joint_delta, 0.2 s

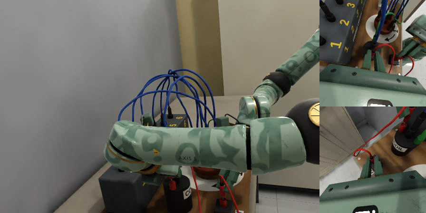R joints 55 -8 -77 76 47 -61 40, 458 231 892, 37 61 -71, 85 -52 -1, 10. L joints 65 31 -42 44 132 -112 -56, 584 256 939, -6 -70 -71, -100 8 -1, 10. Torso joints 351. Base. Camera 405 751 1266, 33 -90 -29, -94 -30 -14

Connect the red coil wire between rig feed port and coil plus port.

R494497496481493519489490 L499488502469489505475490 B500500500
